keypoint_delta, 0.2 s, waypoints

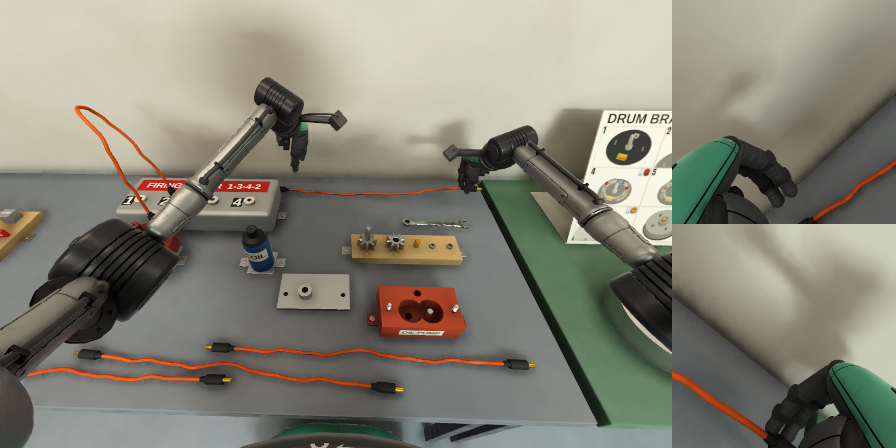R 346 471 571, 12 99 3, 7 -3 100, 8, tips 14 33 124, 24 55 125, 6 58 125, -10 43 56, -22 42 51. L -96 390 569, -13 99 4, -9 3 -100, 29, tips 15 -25 125, 24 -69 125, 6 -69 126, -10 -40 66, -22 -39 59. Base. Camera 531, 0 74 68, 100 0 0

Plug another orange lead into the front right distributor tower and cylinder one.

R549498487501500508500501491t503525490i497488495m499488494r500500500l500500500 L508539507501501497501500506t500500500i500501500r500501500l501500499 B500500500
